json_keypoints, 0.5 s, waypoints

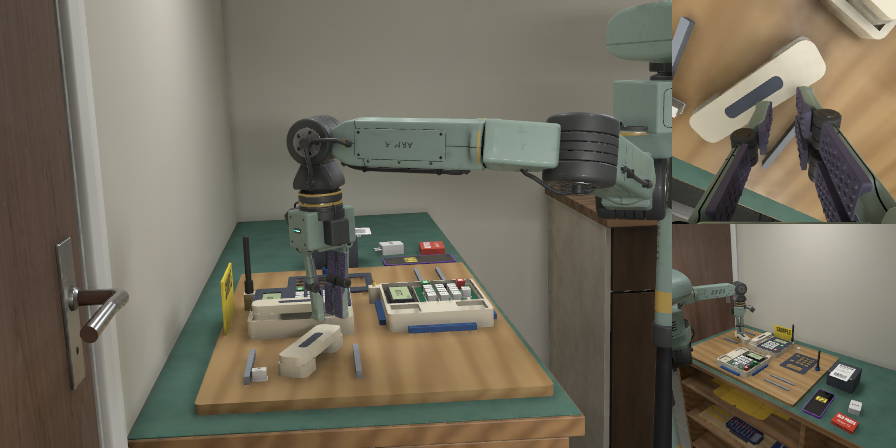R 746 191 90, -1 -1 -100, -83 -56 1, 20. Base. Camera 745 1412 436, -1 -98 -18, -100 2 -5
{"arm": {"points": [747.7, 191.8, 210.1, 763.1, 201.6, 89.9, 729.9, 179.4, 90.5]}, "base": [0.0, 0.0, 0.000]}

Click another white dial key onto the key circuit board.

{"arm": {"points": [832.9, 267.6, 200.9, 834.9, 287.4, 80.9, 830.3, 247.7, 80.9]}, "base": [0.0, -0.1, 0.000]}
